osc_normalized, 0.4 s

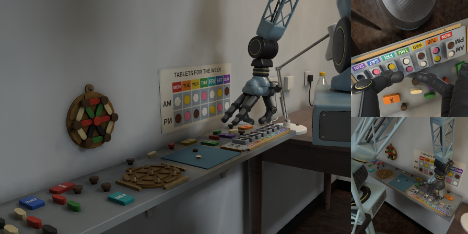R 376 -372 52, 7 10 -99, 64 76 12, 24, tips 0 -25 158, 30 123 158, 0 23 160, -30 124 157. Camera 169 947 340, 37 -91 -19, -93 -37 -4

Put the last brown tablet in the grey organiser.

[0.291, 0.462, 0.001, 0.004, -0.010, 0.065, 0.68, 0.000, 0.000, 0.000, 0.000, 0.000, 0.000, 0.000, 0.000, 0.000, 0.000, 0.000, 0.000]
